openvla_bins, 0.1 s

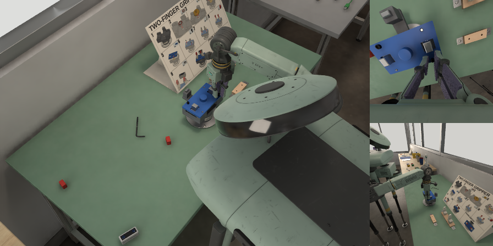R 123 -114 1399, 0 59 80, 84 -44 32, 12. Base. Camera 1173, 0 -60 -80

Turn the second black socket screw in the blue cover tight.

128 128 128 128 153 162 15 128 128 128
